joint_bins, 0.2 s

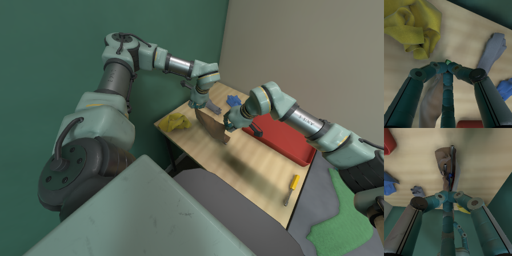R joints 79 1 -79 91 -138 93 98, 485 168 146, 17 37 -91, -79 60 10, 0, tips 0 -7 148, 4 3 147, -7 4 147. L joints 104 52 -115 109 -140 105 68, 504 377 138, 16 37 -92, 70 61 37, 2, tips 0 8 148, 7 -5 147, -9 -5 146. Torso joints 361. Base. Camera 86 52 590, 49 41 -77, 64 -77 0

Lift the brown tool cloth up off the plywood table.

132 129 130 131 130 131 128 0 128 128 128 128 128 128 128 128 128 133 128 128 130 130 132 127 0 128 128 128 128 128 128 128 128 128 128 128 128 128
